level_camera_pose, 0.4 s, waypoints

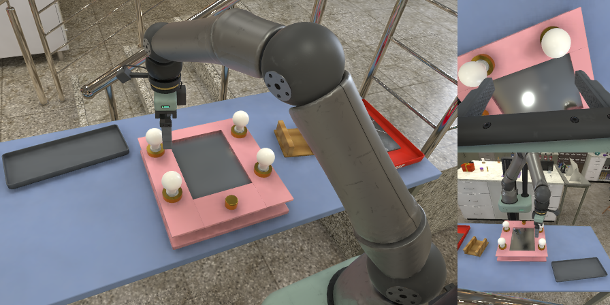R -102 578 646, 0 100 0, -12 0 99, 110. Base. Camera 1626, 6 71 70, 100 -8 0
R474644412500600500488500599110 B500500500

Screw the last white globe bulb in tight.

R483639404500600499488501599110
